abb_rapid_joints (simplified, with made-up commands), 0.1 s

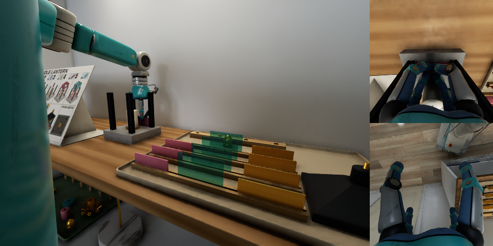R joints 107 78 -68 120 121 -99 10, 354 -247 1050, 0 0 -100, 50 86 0, 126, tips 0 -73 123, 72 0 123, 0 72 123, -72 0 123. L joints 67 94 -77 60 -72 80 -45, 413 695 867, 0 1 -100, 90 -44 0, 6, tips 0 9 123, 9 0 123, 0 -10 123, -9 0 123. Torso joints 343. Base. Head 51 12. Camera 136 73 986, 61 76 -21, 78 -63 0
T_ROB_R: MoveAbsJ [107.1,77.6,-68.0,120.4,120.7,-98.5,10.0], v10, fine, tool0;
T_ROB_R: g_MoveTo 126.1;
T_ROB_R: Set_thumb [0.0,-72.6,123.2];
T_ROB_R: Set_index [72.4,0.0,123.3];
T_ROB_R: Set_middle [0.0,72.4,123.3];
T_ROB_R: Set_ring [-72.4,0.0,123.3];
T_ROB_L: MoveAbsJ [66.8,93.8,-77.2,60.3,-72.2,80.3,-45.5], v10, fine, tool0;
T_ROB_L: g_MoveTo 5.8;
T_ROB_L: Set_thumb [0.0,9.3,122.9];
T_ROB_L: Set_index [9.0,0.0,123.4];
T_ROB_L: Set_middle [0.0,-9.8,123.0];
T_ROB_L: Set_ring [-9.5,0.0,123.3];
Set_torso [342.7];
Set_base [0.0,0.0,0.0];
Set_head [51.3,12.2];

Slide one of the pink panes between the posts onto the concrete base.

T_ROB_R: MoveAbsJ [107.1,77.6,-68.0,120.5,120.7,-98.5,10.0], v10, fine, tool0;
T_ROB_L: MoveAbsJ [68.0,94.3,-76.6,60.0,-72.4,82.0,-45.7], v50, fine, tool0;
T_ROB_L: g_MoveTo 11.4;
T_ROB_L: Set_thumb [0.0,13.3,121.9];
T_ROB_L: Set_index [13.0,0.0,122.4];
T_ROB_L: Set_middle [0.0,-12.8,122.0];
T_ROB_L: Set_ring [-12.5,0.0,122.3];
